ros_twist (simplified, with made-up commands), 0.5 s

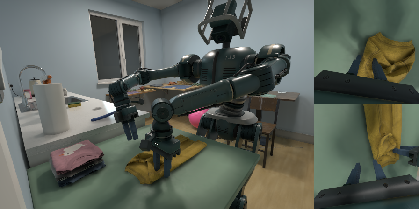R 580 -132 914, 0 35 -94, -2 94 35, 36. L 592 49 857, 0 -5 -100, 1 -100 5, 34. Base. Camera 897 369 1182, -66 -71 -23, -72 69 -5

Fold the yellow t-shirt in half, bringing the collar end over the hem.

right_twist: {linear: {x: 0.000, y: 0.000, z: 0.000}, angular: {x: 0.00, y: 0.00, z: 0.00}}
right_gripper: {position: 0.036}
left_twist: {linear: {x: -0.001, y: 0.000, z: -0.007}, angular: {x: 0.00, y: 0.00, z: 0.00}}
left_gripper: {position: 0.030}
cmd_vel: {linear: {x: 0.000, y: 0.000}, angular: {z: 0.000}}
